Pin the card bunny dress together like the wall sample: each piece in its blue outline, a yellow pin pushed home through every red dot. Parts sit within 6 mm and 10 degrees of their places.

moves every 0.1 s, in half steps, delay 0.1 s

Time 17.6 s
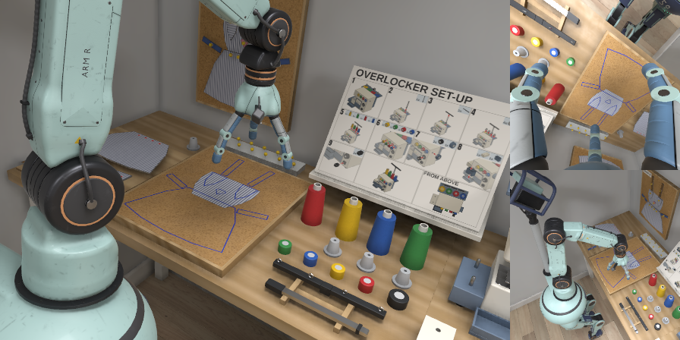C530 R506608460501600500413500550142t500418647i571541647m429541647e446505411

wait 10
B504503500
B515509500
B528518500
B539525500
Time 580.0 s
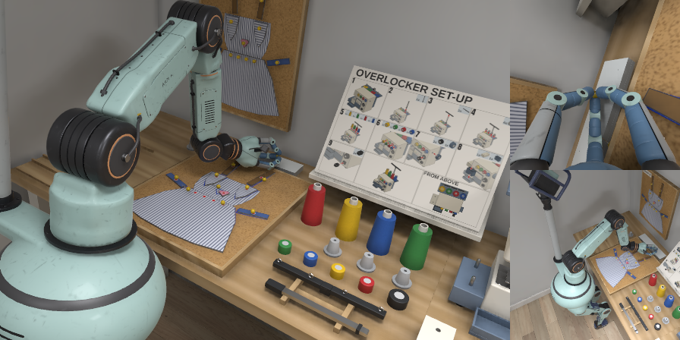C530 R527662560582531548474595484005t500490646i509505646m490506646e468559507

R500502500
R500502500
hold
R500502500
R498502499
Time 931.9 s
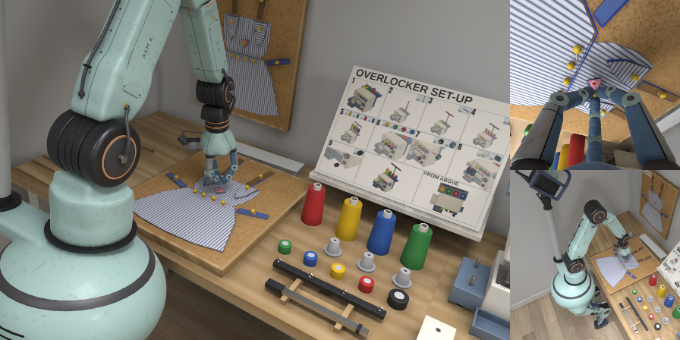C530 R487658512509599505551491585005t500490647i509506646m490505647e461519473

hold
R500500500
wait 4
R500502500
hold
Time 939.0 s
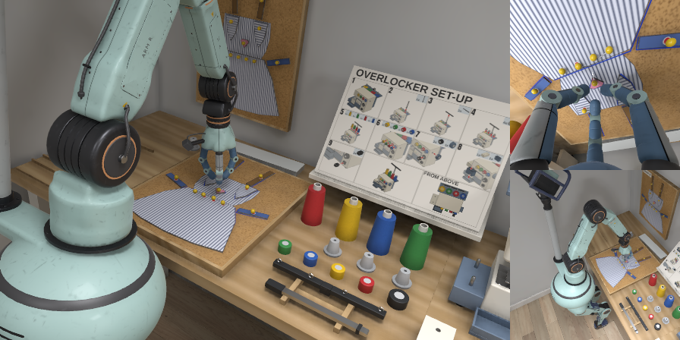C530 R487656511506600499472503596020t500482647i516509647m485509647e460519472

R501504498495400504500
R501504498495402504500
R500504500496402505500
R500504500496400505500
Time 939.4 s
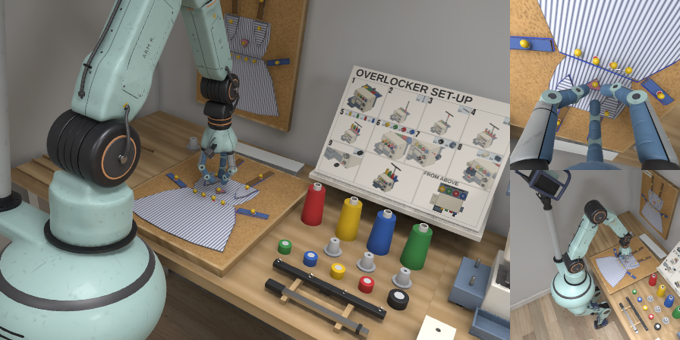C530 R487656511504600499414504551020t500482647i516509647m484509647e461519473

R501504498498398503500
R501502498499402504500
R500502500499402504500
R500504500500402503500
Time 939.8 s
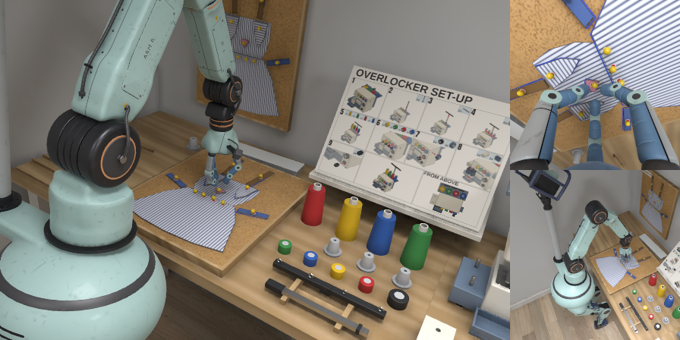C530 R487657511502600500402501478020t500482647i516509647m484509647e462520473

R500504500500410503500
R501502498500426503500
R501502498500450503500
R500500500500476500500
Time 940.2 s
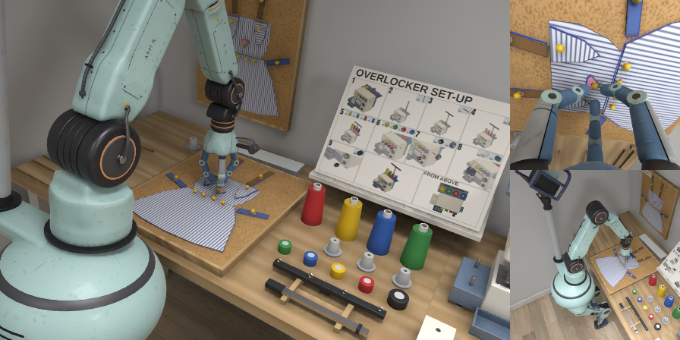C530 R487658511500600500428500430020t500482647i516509647m484509647e463520473

hold
R500500500
hold
hold
R503510500t500501500i499500500m501500500
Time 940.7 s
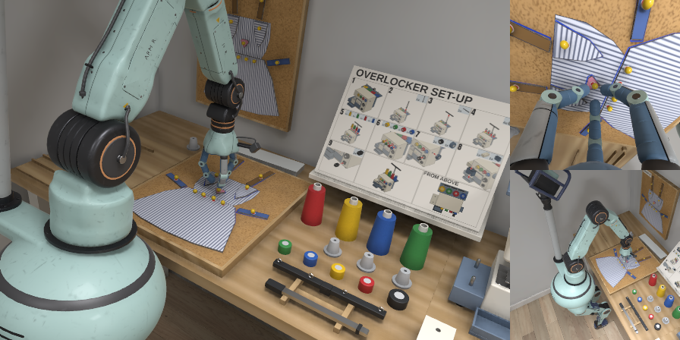C530 R487658511500600500430500428020t500482647i516509647m484509647e463520473

R504520501
R504522501
R503520500
R501514498
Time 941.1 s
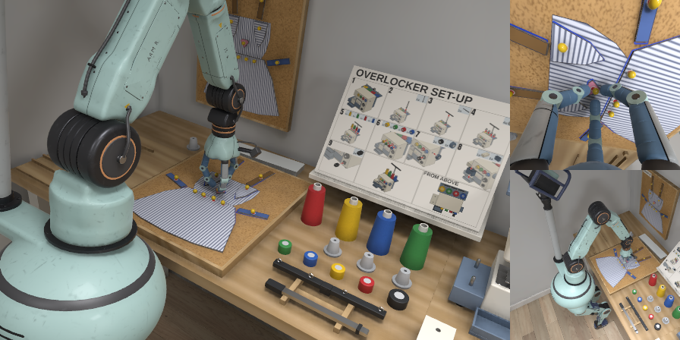C530 R488662511500600500430500428018t500483647i515509647m485509647e465523476

R501508498
hold
R500502500
hold
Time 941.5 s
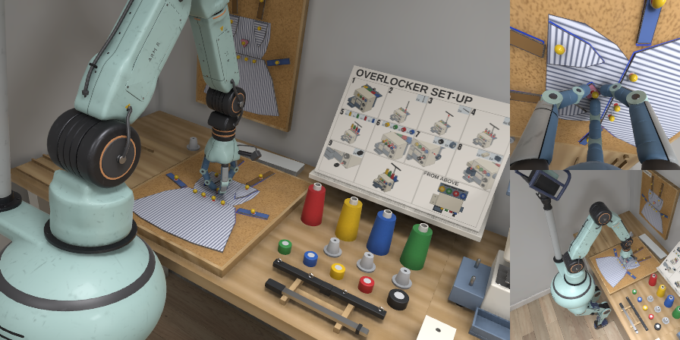C530 R488663511500600500430500429018t500483647i515509647m485509647e466523477

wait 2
R500502500
Rt500506500i496497500m504497500
hold
Rt500506500i496497500m504497500
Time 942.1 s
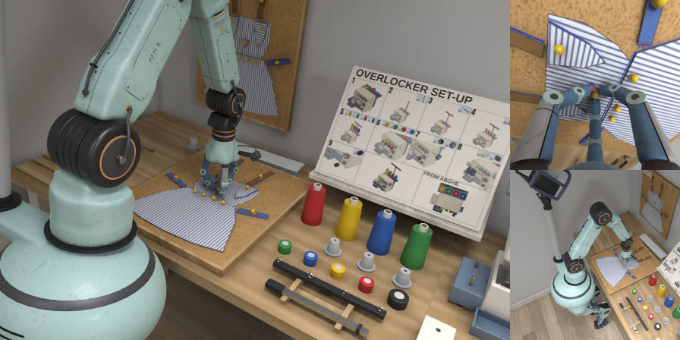C530 R488664511500600500430500429012t500487647i513507647m487507647e466524477

Rt500506500i495497500m505497500
Rt500501500m501500500
R500502500t500502499i499500499m502499499
Rt500504497i495497496m506496496
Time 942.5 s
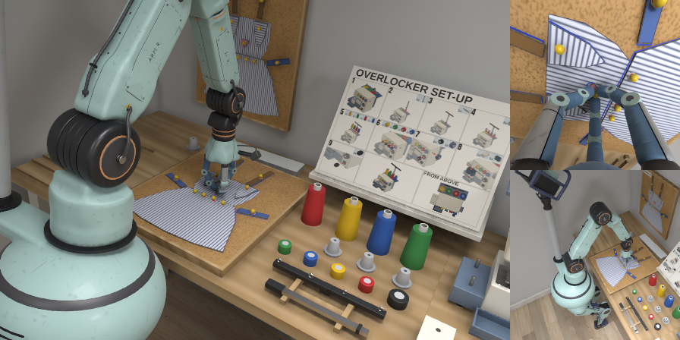C530 R488663511500600500430500429008t500490647i510506647m488507648e466523477

Rt500508496i491495494m510494494
Rt500506497i492496496m509495495
Rt500505498i494497497m507496497
hold
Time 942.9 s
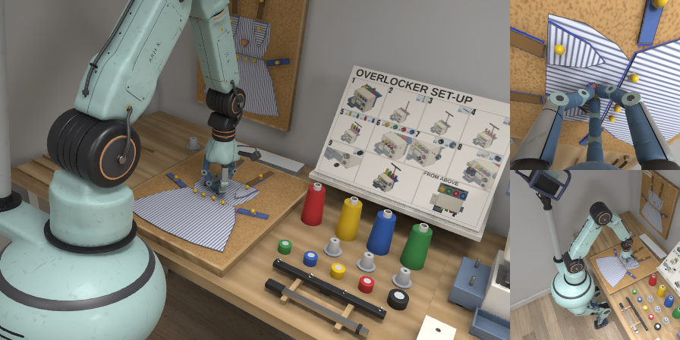C530 R488664511500600500430500429006t500491646i510505646m489506647e466524477

hold
R500496500
R500490500
R500480500
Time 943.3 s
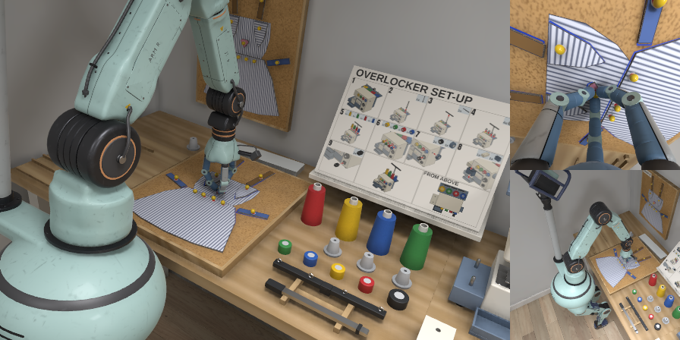C530 R488663511500600500430500429006t500491647i510505646m489506647e465523477

R500470500
R500466500
R500468500
R500482500
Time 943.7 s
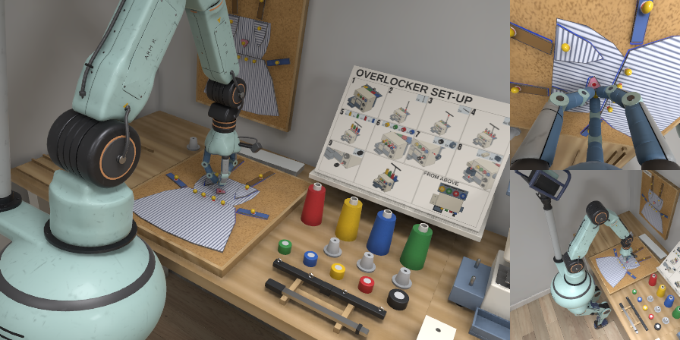C530 R488656511500600500430500429006t500491647i510505646m489506647e462519472

hold
hold
R509494512504502495500
R519488525508504486500
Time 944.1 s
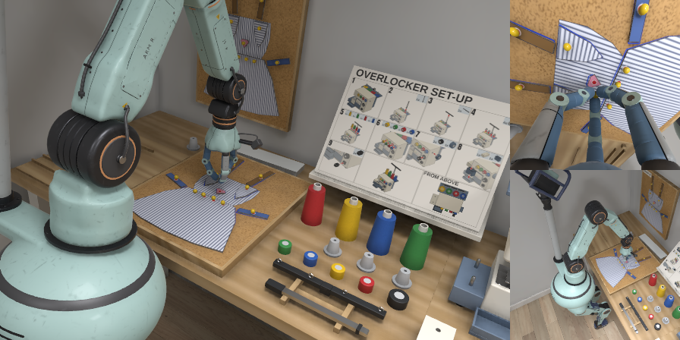C530 R489655512502600501430502429006t500491647i510505646m489506647e462519471

R530484536511506479500
R537480546516508472500
R542482550518508471500
R542484550520508470500m508497496
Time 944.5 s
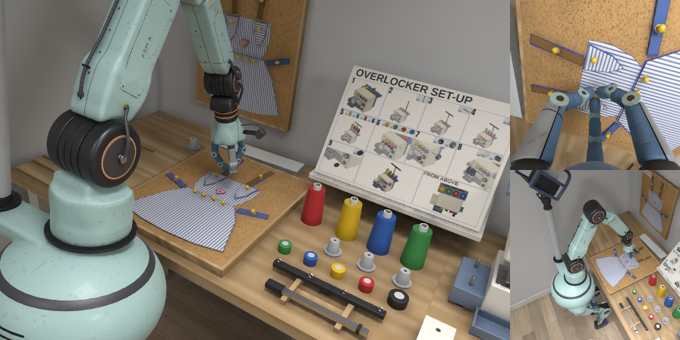C530 R497651521520597512428523434006t500491647i510505646m489506647e460518471

R537490546518506473500t500506497i493496496m509496495
R533494543517506475500i492495496m510495495
R532496540518506476500i491495495m510495494
R532500540518506476500t500507497
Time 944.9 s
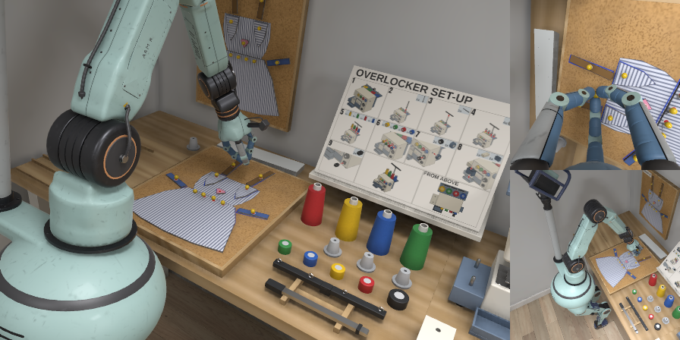C530 R505649531538590522432544442005t500491647i510505646m490506647e460520475

R534502541520506475500
R536506545522506471500m509495495
R538508549523506470500
R537514551523506470500
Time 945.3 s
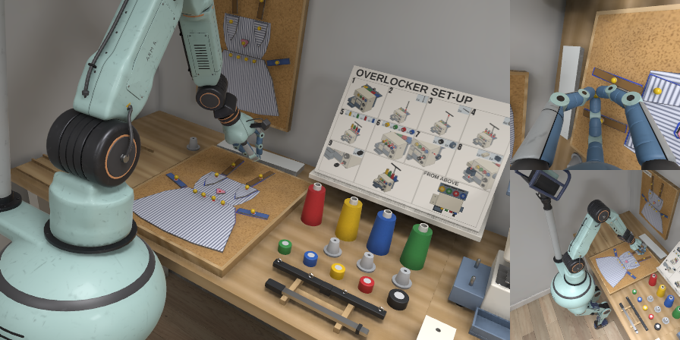C530 R513650541556576533440564453005t500491647i510505646m490506646e461526483

R536518548525504471500
R536522545525504471500
R537526544524504473500
R535528542524504473500
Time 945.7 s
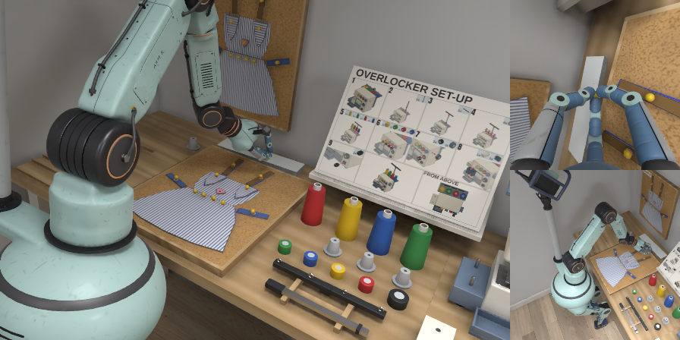C530 R521655551570557542453582467005t500491647i510505646m490506646e465538494

R532528540522504471500
R527522531517502478500
R519516522512502484500
R510508510t500505497i492497496m508496496
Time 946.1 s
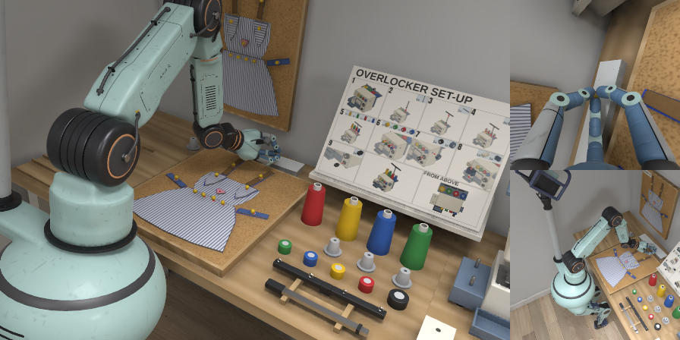C530 R527659559579539547466592480005t500491647i510505646m490506646e468552503

R502504501502500497500t500504498i493498497m506497497
hold
hold
R502500501i493497497
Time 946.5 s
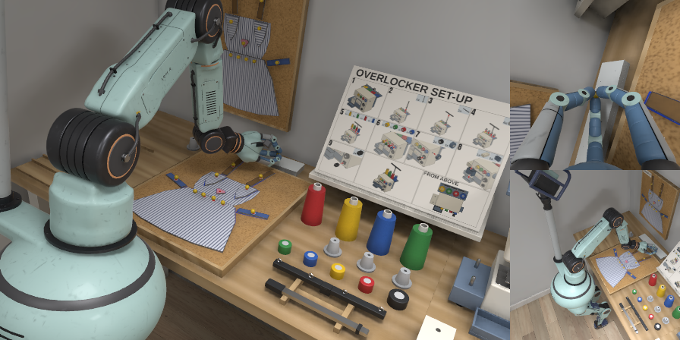C530 R527659559580538547468593481006t500491647i510506646m490506647e468553504

R505502504
R508506506
R508508506499500502500
R505508504
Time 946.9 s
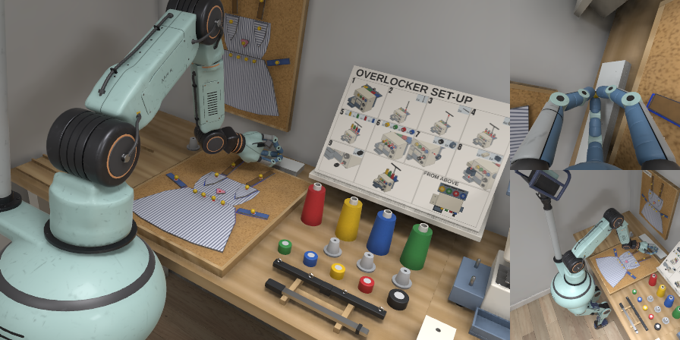C530 R528660560579538547467592480006t500491647i510506647m490506647e469554504

R503506502
hold
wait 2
R498500499
hold
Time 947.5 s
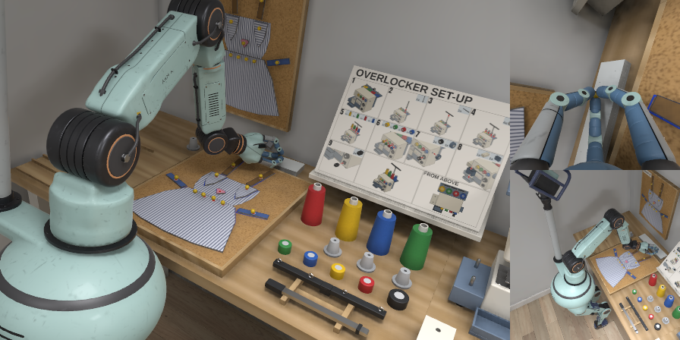C530 R529661560579538547467592480006t500491647i510506647m490506647e469555504

R498500499
hold
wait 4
R500502500
hold
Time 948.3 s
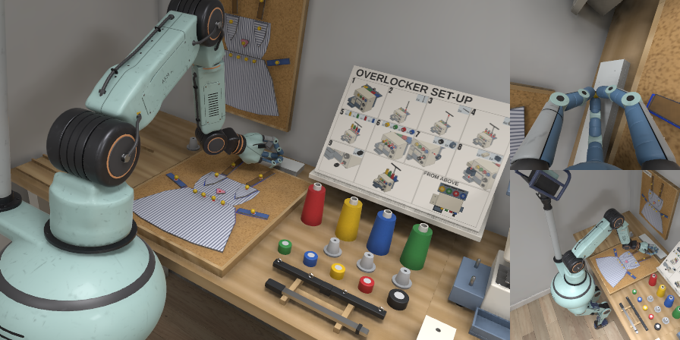C530 R528661560579538547467592480006t500491647i510506647m490506647e469555504

R500502500
R500502500
R500504500
hold
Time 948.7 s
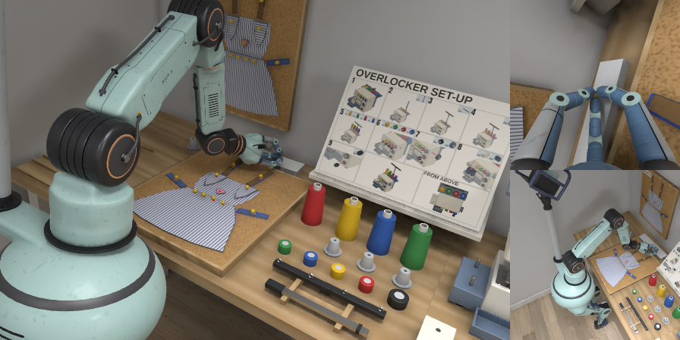C530 R529662560579538547467592480006t500491647i510506647m490506647e469555505

R500500500
Ri492497496m507497497
hold
hold
hold
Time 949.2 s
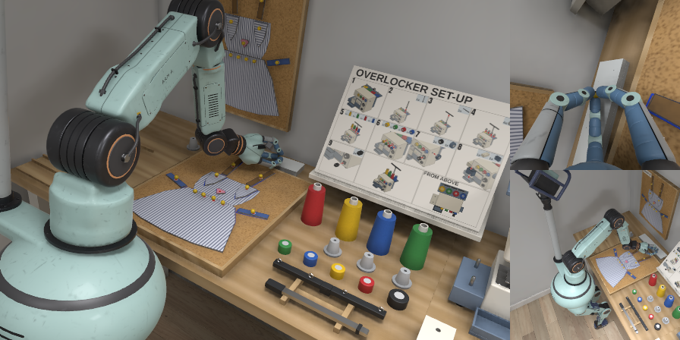C530 R529662560579538547467592480006t500491647i510505646m489506647e469555505

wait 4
R500502500
hold
hold
Rt500505497i492496496m508496496
Rt500506497i491496495m509496495
R501498498i492496496m508497496
Rt500505498i493497496m507497497
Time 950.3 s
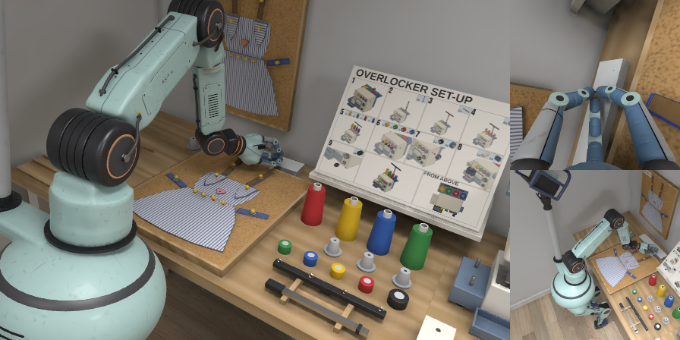C530 R529662560579538547467592480005t500491647i509505646m490506647e469555505

R500498500
R498496503
hold
R499500502
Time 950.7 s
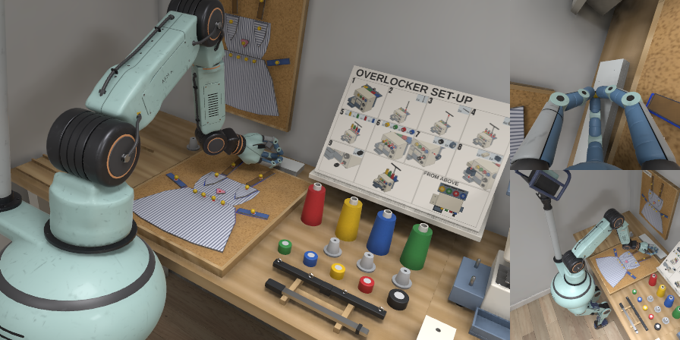C530 R528661560579538547467592480006t500491647i510505646m489506647e469555504

hold
hold
R500502500
hold
R500502500
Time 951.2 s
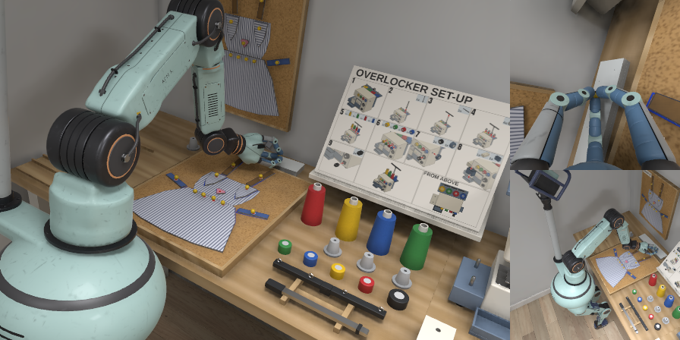C530 R528662560579538547467592480006t500491647i510505646m489506647e469555505

hold
R500502500
hold
R500502500
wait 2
R503498500t501506497i492497496m508496496
R504498501i491496496m509496495
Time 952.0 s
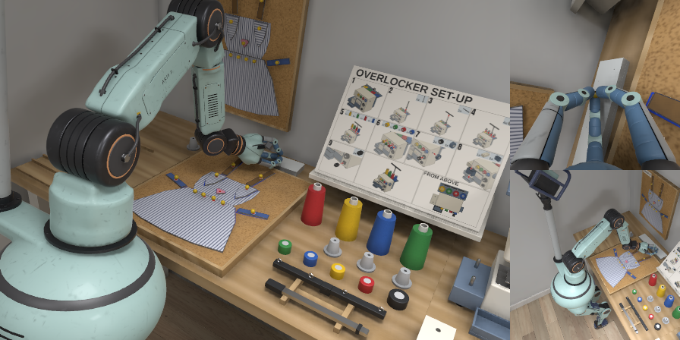C530 R528662560579538547467592480005t500491647i510505646m490506647e469555505

Ri492497496
R503496500t500504497i493497496m507497496
R501498498
Rt501504498
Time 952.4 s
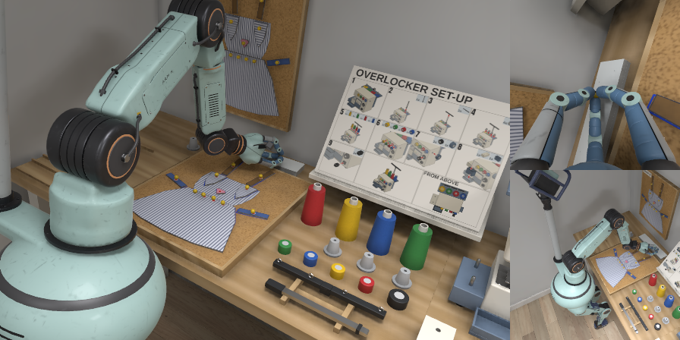C530 R529661560579538547467592480005t500491646i510505646m490506647e469555504

hold
hold
R500502500
hold
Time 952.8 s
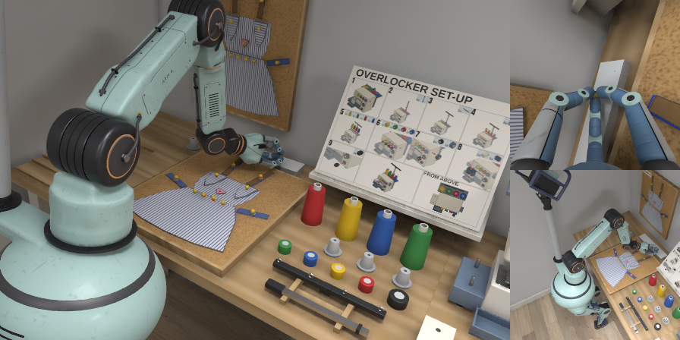C530 R529661560579538547467592480006t500491647i510505646m490506647e469555505

R500502500
R500502500
R500502500
R500502500
hold
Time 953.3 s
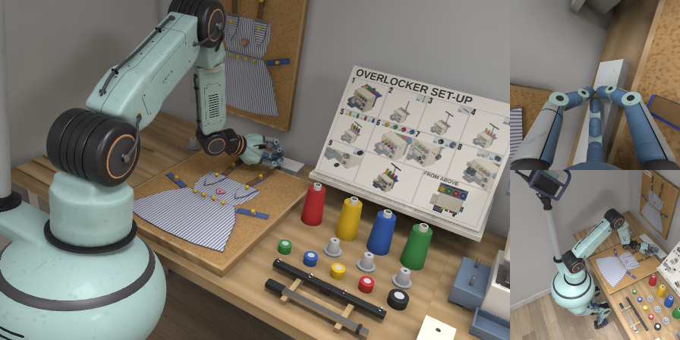C530 R529662560579538547467592480006t500490647i510505646m490506647e469555505

hold
R498502499
R498498496
R501498498t501506497i492497496m508496496
R503500502t501505498m507497497
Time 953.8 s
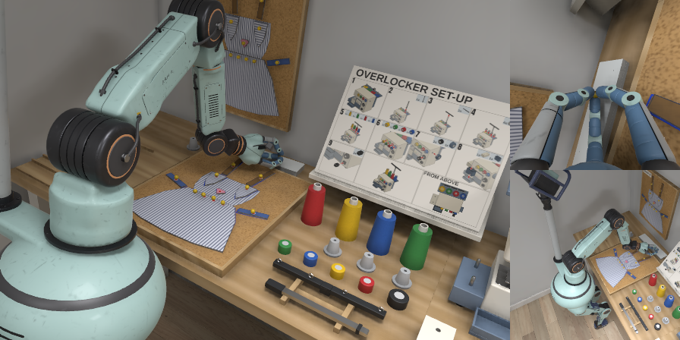C530 R529662560579538547467592480006t500491647i510505646m490506647e469555505

R502502504i493497497
R500504500
hold
R500504500
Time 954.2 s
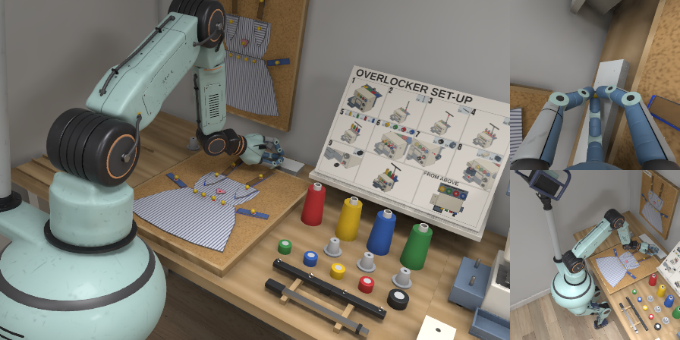C530 R529662560579538547467592480006t500490647i510505646m490506647e469556505

Rt501506497i492497496m508497496
Rt501507496i491497495m509496495
R500502500t501508496
Rt501508496
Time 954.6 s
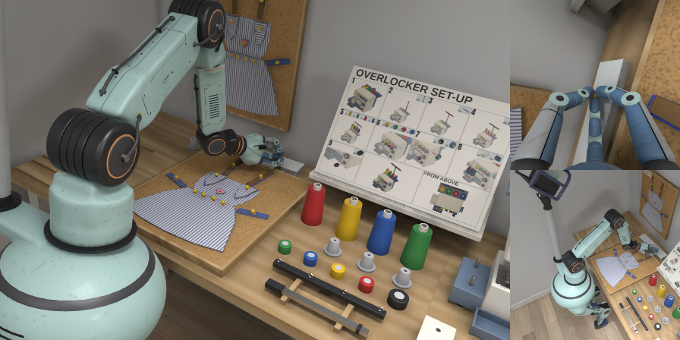C530 R529662560579538547467592480005t500490647i510504646m490505646e469556505

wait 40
Rt501508496i491498496m508496496
hold
hold
hold
hold
R500500500
R500502500
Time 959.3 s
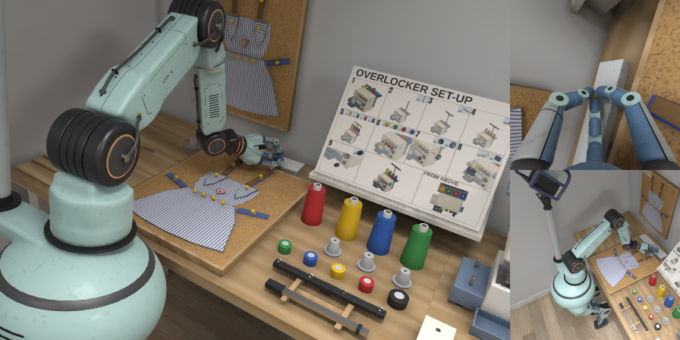C530 R529662560579538547467592480005t500491647i509505646m490506647e469555505

Rt501507497i492498497m507496497
R498502499t501506497i493499497m506497497
R498500496t501507496i492498496m507496496
R496498495t501508496i491498496m508496496
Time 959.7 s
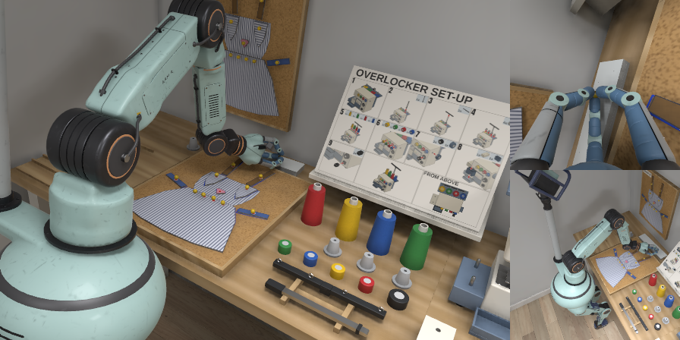C530 R529662560579538547467592480005t500491647i509505646m489506647e469555505

R497498498t501508496i491497496m509496495
R497498500t501506497i493497496m508496496
R498496503t501505498i494497497m507497497
R499498504t501504498
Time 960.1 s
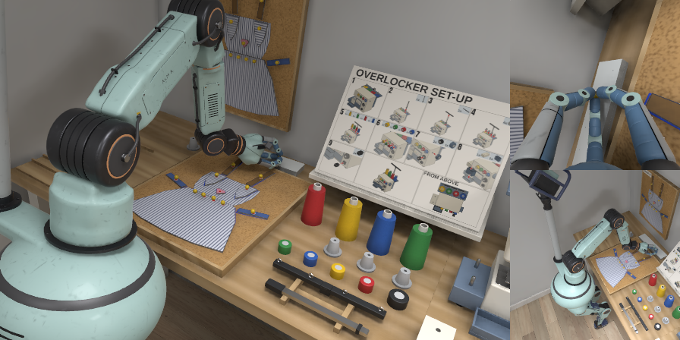C530 R528661560579538547467592480005t500491646i509506646m489506647e469555504

Rt501505498
R500502500t501505498
hold
R500502500
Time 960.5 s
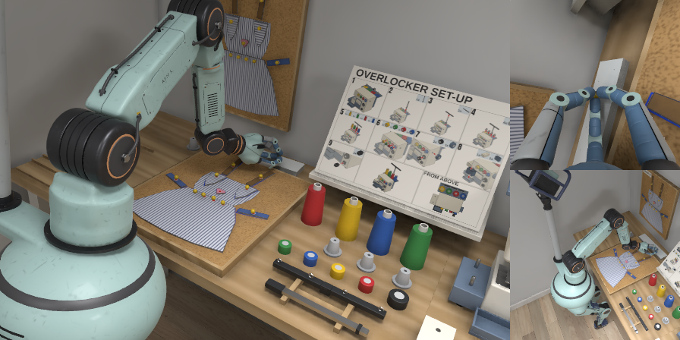C530 R528662560579538547467592480006t500491647i509506646m489506647e469555505

hold
R500502500
hold
R501502498
Rt501505497i493496496m508496496
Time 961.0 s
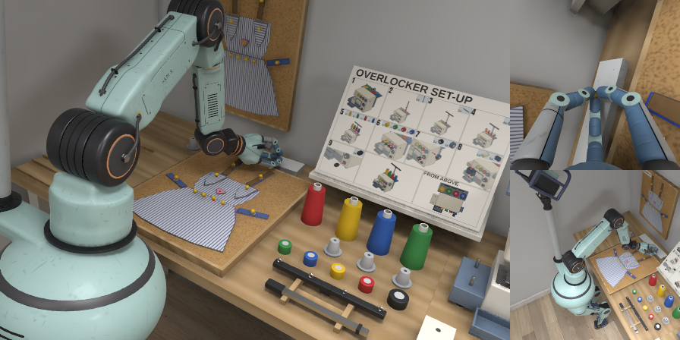C530 R528662560579538547467592480005t500491647i509506646m489506647e469555505

R500498500t501506496i492496496m509496495
R499498502t501507496i491496495m510496494
R498498503t501505498i493497497m507497497
R499496504t501504498m507497497
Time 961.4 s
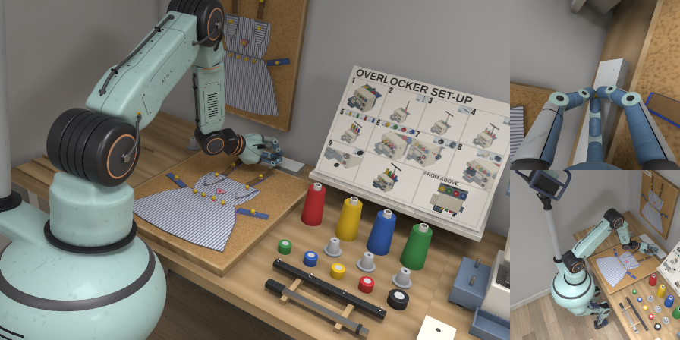C530 R528662560579538547467592480005t500491646i509506646m490506647e469555505

Rt501504498
R500500503
hold
R500502500
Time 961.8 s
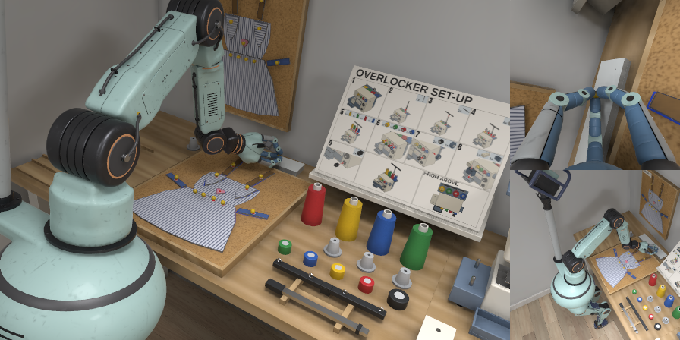C530 R528661561579538547467592480006t500491646i509506647m489506647e468555505

hold
R500502500
R500502500
R500502500
R500502500
R500502500
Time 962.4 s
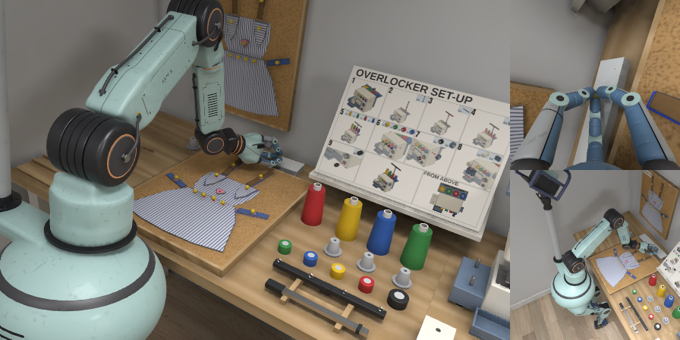C530 R528662561579538547467592480006t500491646i509506647m489506647e469555505

hold
R501502498
R500502497
R500500500
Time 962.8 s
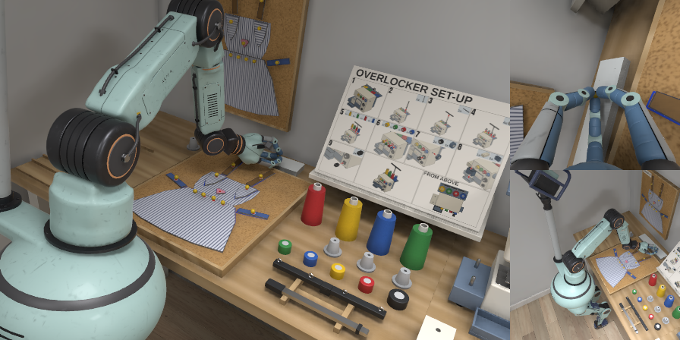C530 R528662560579538547467592480005t500491647i509506647m489506647e469555505

R503498502i493496496m509497496
R503498502m508498496
R503496502
R503496500i493497496
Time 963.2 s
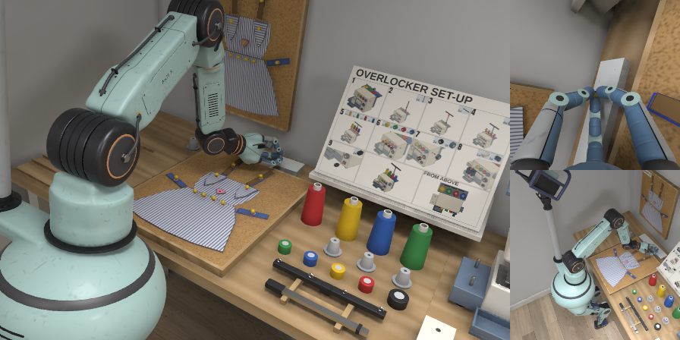C530 R528662561579538547467592480005t500491646i509505647m490506647e469555505

hold
hold
R500502500
hold
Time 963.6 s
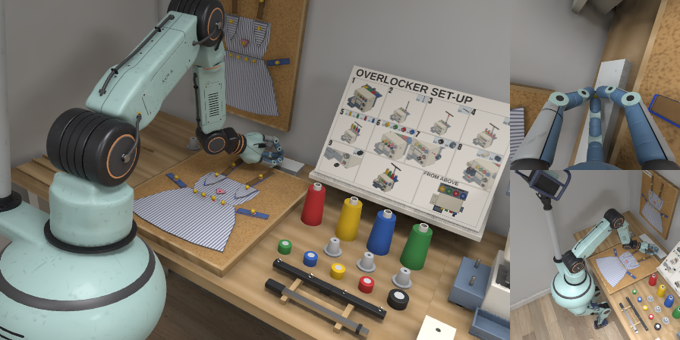C530 R529661561579538547467592480005t500491646i510505646m490506647e469555505

R500502500
R500502500
hold
R500502500
hold
R500502500
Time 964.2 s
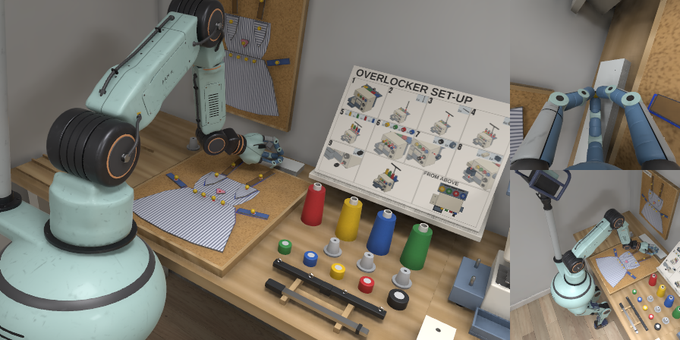C530 R529662561579538547467592480005t500491646i510505646m490506647e469555505

hold
R500502500
R500502500
R500504500
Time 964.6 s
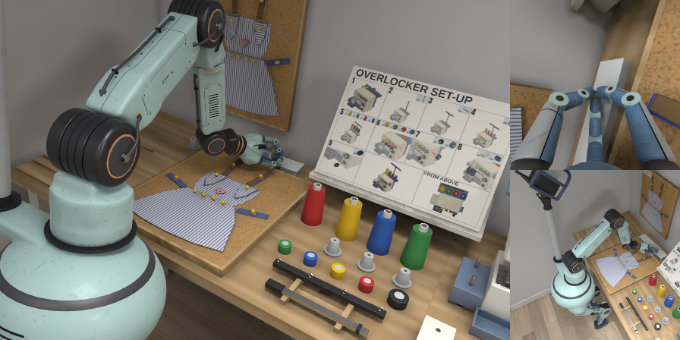C530 R529662561579538547467592480005t500491646i510505646m490506647e469556505

hold
R500504500
Rt501506498i492497496m508496496
Rt501507497i491496495m509496495
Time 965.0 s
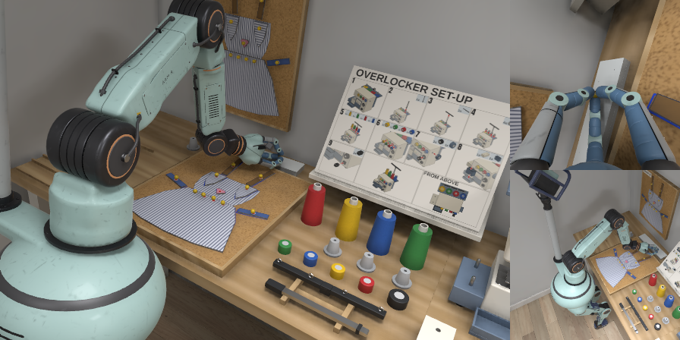C530 R529662561579538547467592481005t500490647i510505646m490506647e469556505

Rt501507497m510496495
R500502500t501507496
R500502500500500500500t501507496
Rt501507496
